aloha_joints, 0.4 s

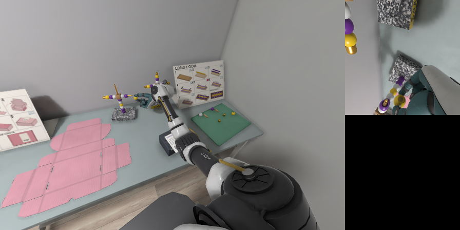R joints 44 16 77 48 -74 129, 713 -236 170, 70 71 2, 14 -11 -99, 10, tips 15 28 124, 15 64 126, 7 44 70, -10 41 62, -21 39 57. Torso joints 305. Base. Head -35 41. Camera 93 -53 628, 57 -43 -70, -58 -81 4
[0.762, 0.274, 1.338, 0.841, -1.286, 2.257, 0.11, 0.015, 0.028, 0.124, 0.015, 0.064, 0.126, 0.007, 0.044, 0.070, -0.010, 0.041, 0.062, -0.021, 0.039, 0.057, 0.305, 0.000, 0.000, 0.000, -0.619, 0.721]

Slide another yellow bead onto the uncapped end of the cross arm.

[0.820, 0.271, 1.244, 0.843, -1.273, 2.218, 0.08, 0.015, 0.029, 0.124, 0.015, 0.062, 0.125, 0.006, 0.044, 0.073, -0.010, 0.040, 0.064, -0.021, 0.039, 0.058, 0.305, 0.000, 0.000, 0.000, -0.621, 0.722]
